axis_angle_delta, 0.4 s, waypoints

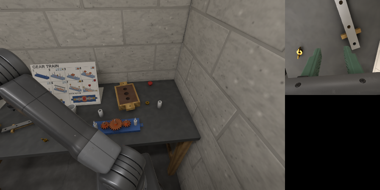R 532 457 134, 0 -1 -100, 99 -10 0, 40. Base. Camera -89 -20 705, 70 -20 -69, -27 -96 0

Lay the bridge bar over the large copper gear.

position: 2.8 9.7 -1.6; rotation: 0.03 -0.03 1.00 16.1
base: 0.0 0.0 0.0
